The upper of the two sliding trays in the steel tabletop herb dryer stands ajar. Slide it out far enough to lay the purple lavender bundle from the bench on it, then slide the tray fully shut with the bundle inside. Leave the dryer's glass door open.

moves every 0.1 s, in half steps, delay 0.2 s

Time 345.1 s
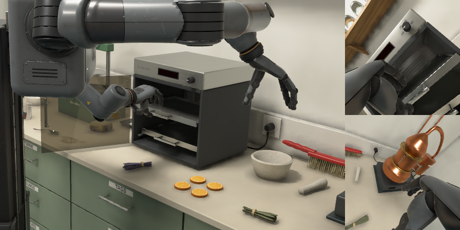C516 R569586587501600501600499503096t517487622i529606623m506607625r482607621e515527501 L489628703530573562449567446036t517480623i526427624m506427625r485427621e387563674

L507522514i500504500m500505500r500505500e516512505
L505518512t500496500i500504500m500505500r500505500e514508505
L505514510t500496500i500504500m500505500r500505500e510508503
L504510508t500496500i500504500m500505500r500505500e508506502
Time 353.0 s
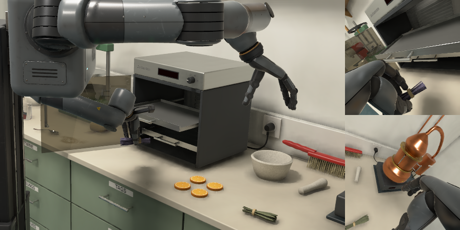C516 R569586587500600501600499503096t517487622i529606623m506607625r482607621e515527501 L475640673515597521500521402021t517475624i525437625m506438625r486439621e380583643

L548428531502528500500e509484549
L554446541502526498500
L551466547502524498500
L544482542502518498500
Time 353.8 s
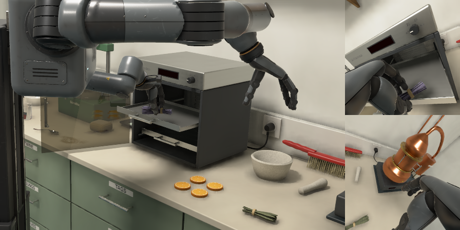C516 R570586587500600501600500503096t517487622i529606623m506607625r482607621e515527501 L493623686521596518470524407021t517475624i525437625m506438625r486439621e385580659

hold
hold
L515496515500506500500
L530494530500512500500e516492529
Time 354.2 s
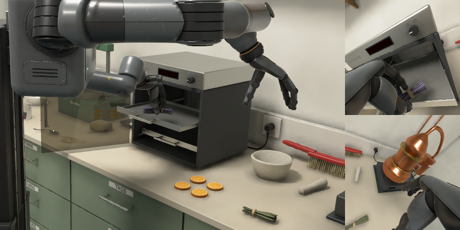C516 R569586587500600501600499503096t517487622i529606623m506607625r482607621e515527501 L493623686522596518470524408021t517475624i525437625m506438625r486439621e385579658

L538500538500516500500e520490535
L538510540500518500500e518492531
L528524534500516500500e515496521
L517534521500512500500e511500511
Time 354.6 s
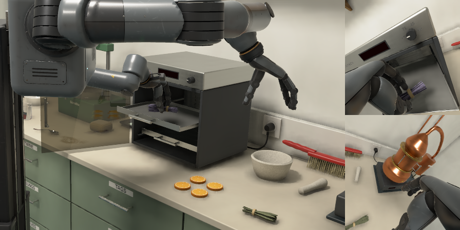C516 R570586587501600501600499503096t517487622i529606623m506607625r482607621e515527501 L499622693523596516462524411021t517475624i525437625m506438625r486439621e389578665

L510534509e508504502
L506530502502504500500
L502524500t500483495
L500518500
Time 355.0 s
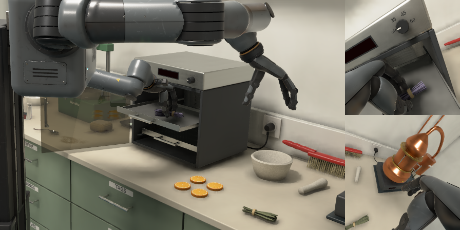C516 R569586587501600501600499503096t517487622i529606623m506607625r482607621e515527501 L503629697524596514456523414021t517475624i525437625m506438625r486439621e391578666

hold
L500502500
hold
hold
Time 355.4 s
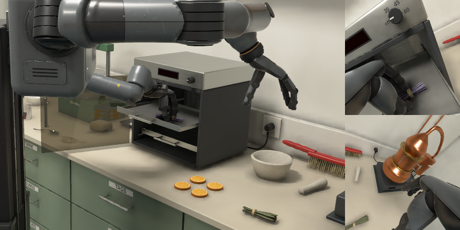C516 R570586587500600501600500503096t517487622i529606623m506607625r482607621e515527501 L503632697524596514455524414021t516475624i525437625m506438625r486439621e391579666

L500502500t500491498i500505499m500502499r500501500
Lt501500500i500501500m500501500r500501500
Lt500501500i500499500m500499500r500499500
L500500500t500501500i500498500m500498500r500498500
L498488498t500502500i500498500m500497500r500497500
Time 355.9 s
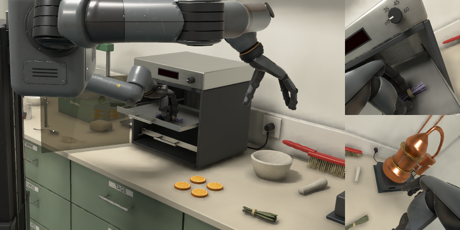C516 R569586587500600501600499503096t517487622i529606623m506607625r482607621e515527501 L503633697524596514455524414023t517476624i525436625m506437625r486438621e391579666

L496472494t500502500i500497500m500497500r500497500
L491460479506504498500t500507500i501491500m500490500r499491500
L482460463512506497500i501490500m500490500r499490500e474482491
L475476445520510495500t500504500r499491500
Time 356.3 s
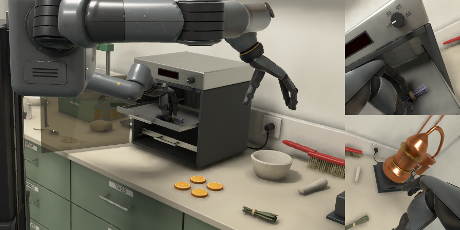C516 R570586587500600501600500503096t517487622i529606623m506607625r482607621e515527501 L503629696524596514455524414028t517478624i525433625m506434625r486435621e389578665

L472494430526514495500t500501500
L474514426526516493500e466496462
L478528429527518491500e474496469
L479546437522516493500e483500473
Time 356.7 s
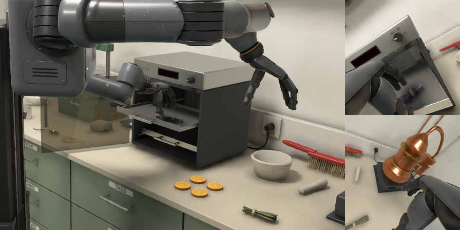C516 R569586587500600501600500503096t517487622i529606623m506607625r482607621e515527501 L497625682530591529448541426043t516483624i526424625m506424625r485424621e382576659

L483556445518514495500
L492554466
L503544488504504500500
L514526509502502498500
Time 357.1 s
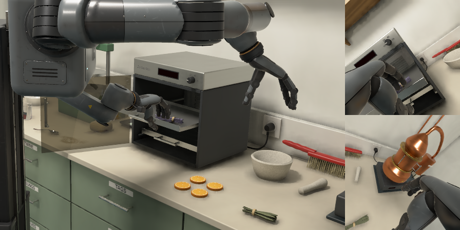C516 R569586587500600501600500503096t517487622i529606623m506607625r482607621e515527501 L494634671536585538443553437043t516483624i526424625m506424625r485424621e380577654

L523510521502502498500
L532502534502502496500t500499500
L538502542504500496500m500499500
L545504549506500494500m500498500
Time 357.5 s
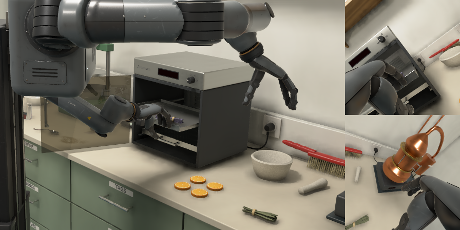C516 R569586587501600501600499503096t517487622i529606623m506607625r482607621e515527501 L497639674538584540443555439042t516483624i526424625m506425625r485424621e384581655

L549504551506500494500e541520524
L547504549506500494500e541516526
L546502547506500494500m500497500
L540502542504500496500
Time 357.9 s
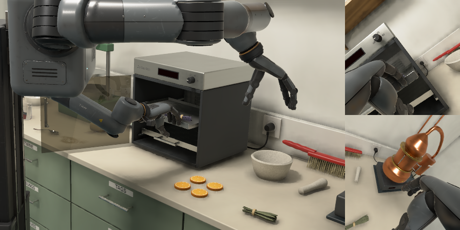C516 R569586586501600501600499503096t517487622i529606623m506607625r482607621e515527501 L507639684541580544445560442041t517482624i526424625m506425624r485424621e392585660

L534502536504500496500
L530502530504500496500
L527502527502500496500m500498501
L521502523502500498500
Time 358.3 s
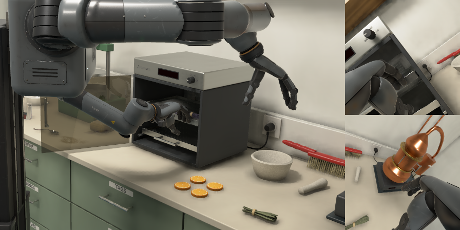C516 R569586587501600501600499503096t517487622i529606623m506607625r482607621e515527501 L515640693544577547447564444042t517482624i526424625m506424624r485424621e399588663

L517502517502500498500
L513500513
L511500511
hold
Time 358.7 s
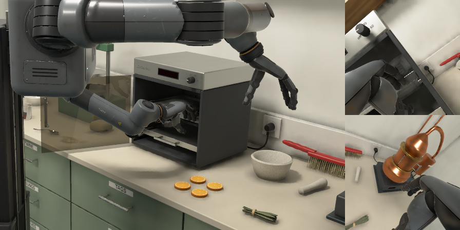C516 R569586587501600501600499503096t517487622i529606623m506607625r482607621e515527501 L520640698545575548449566445042t517482624i526424625m506423625r485424621e402589664

hold
L502502502500500500500
hold
Lm500496501
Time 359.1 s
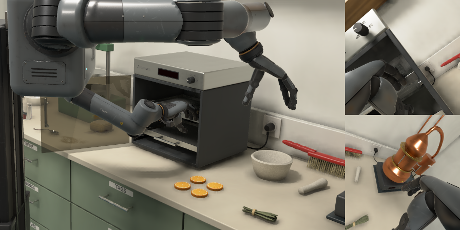C516 R569586586501600501600499503096t517487622i529606623m506607625r482607621e515527501 L521639699545575548449566445041t517482624i526424625m506425624r485424621e403589664

L500502500t500502500i500498500m500493501r500497500
L487498489t500508500i501493500m500487501r499492500
L471490478t500509500i501492500m500484500r499491500
L450478469498500502500m500492500
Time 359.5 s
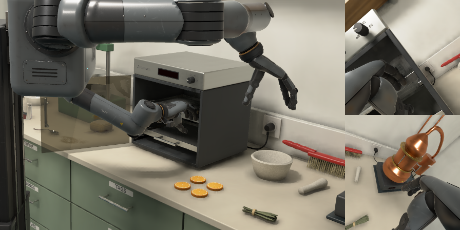C516 R569586587501600501600499503096t517487622i529606623m506607625r482607621e515527501 L520639698546575548449567445044t517483624i526423625m506423625r485423621e402589664

L430466464496500504500m500500499e434458494
L420456470496500504500m500504500
L417450477496500506500
L425450486496500506500
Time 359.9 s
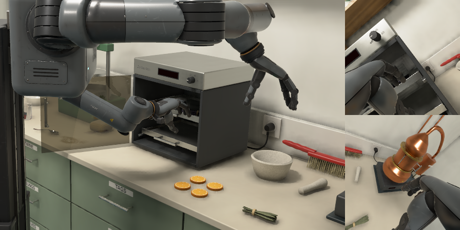C516 R570586587500600501600500503096t517487622i529606623m506607625r482607621e515527501 L508634691544577547448564444061t516491624i527416625m506412625r484415621e389581662

L434456492494500506500
L450466497496500504500e458438496
L466476498498500502500
L482488499
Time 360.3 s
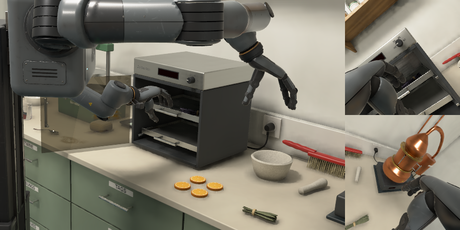C516 R569586587500600501600500503096t517487622i529606623m506607625r482607621e515527501 L491623688541581543445559441060t516492624i527416625m506415625r484415621e376566659

hold
hold
hold
hold
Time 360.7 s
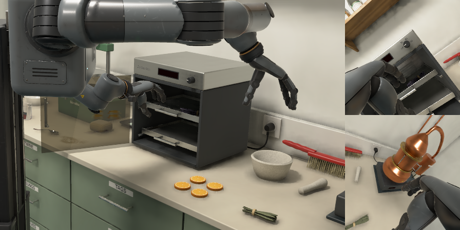C516 R569586587500600501600500503096t517487622i529606623m506607625r482607621e515527501 L489622688541581543445559441060t516492624i527416625m506415625r484415621e374563659

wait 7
L500498500
hold
hold
hold
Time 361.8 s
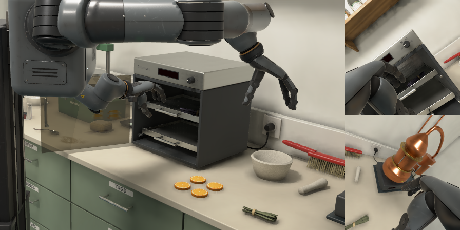C516 R569586587500600501600499503096t517487622i529606623m506607625r482607621e515527501 L489622688541581543445559441060t516492624i527416625m506415625r484415621e374563659

hold
hold
hold
hold
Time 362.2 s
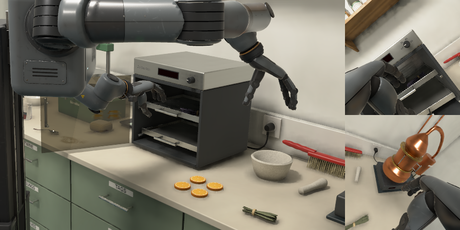C516 R569586587500600501600499503096t517487622i529606624m506607625r482607621e515527501 L489622688541581543445559441060t516492624i527416625m506415625r484415621e374563659

done
